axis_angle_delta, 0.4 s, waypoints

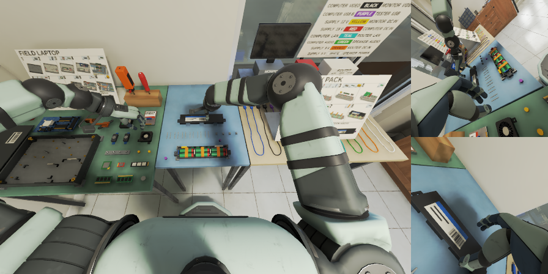R 605 -4 66, 0 1 -100, 100 8 0, 67, tips 12 0 104, 20 79 105, 6 79 105, -8 34 56. L 447 272 161, 0 -1 -100, -33 94 -1, 12, tips 13 -27 105, 20 -52 106, 5 -51 105, -8 -34 55. Base. Head 0 58. Camera 123 4 608, 53 0 -85, 0 -100 0

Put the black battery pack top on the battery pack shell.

right position: 0.7 1.2 -1.9; rotation: -0.02 -0.13 -0.99 2.9; gripper: 6.7; thumb: 0.0 0.0 0.0; index: 0.0 0.0 0.0; middle: 0.0 0.0 0.0; ring: 0.0 0.0 0.0
left position: 0.2 0.6 0.4; rotation: 0.64 0.10 0.76 0.7; gripper: 1.2; index: 0.0 -0.1 0.0; middle: 0.0 0.0 0.0; ring: 0.0 0.1 0.0
base: 0.0 0.0 0.0
